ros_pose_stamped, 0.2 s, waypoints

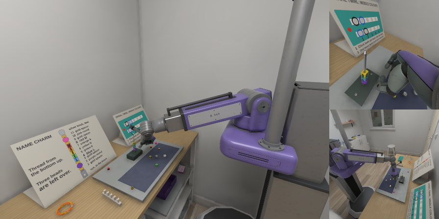R 603 194 885, 38 7 -92, 20 -98 0, 9, tips 18 28 104, 18 68 105, 7 36 86, -9 31 78, -18 32 70. Camera 37 866 1398, 49 -82 -30, -86 -51 0
pose: {position: {x: 0.6033, y: 0.1943, z: 0.8851}, orientation: {x: -0.976, y: -0.099, z: -0.195, w: 0.018}}
gripper: {position: 0.0089}
thumb: {thumb_x: 0.0176, thumb_y: 0.0281, thumb_z: 0.1037}
index: {index_x: 0.0178, index_y: 0.0678, index_z: 0.1048}
middle: {middle_x: 0.0066, middle_y: 0.0361, middle_z: 0.0865}
ring: {ring_x: -0.0089, ring_y: 0.0312, ring_z: 0.0784}
little: {little_x: -0.0184, little_y: 0.0321, little_z: 0.0700}

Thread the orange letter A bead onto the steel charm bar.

pose: {position: {x: 0.6002, y: 0.1479, z: 0.8657}, orientation: {x: -0.973, y: -0.179, z: -0.146, w: 0.026}}
gripper: {position: 0.0082}
thumb: {thumb_x: 0.0176, thumb_y: 0.0291, thumb_z: 0.1037}
index: {index_x: 0.0178, index_y: 0.0663, index_z: 0.1048}
middle: {middle_x: 0.0065, middle_y: 0.0362, middle_z: 0.0866}
ring: {ring_x: -0.0089, ring_y: 0.0311, ring_z: 0.0779}
little: {little_x: -0.0179, little_y: 0.0328, little_z: 0.0709}
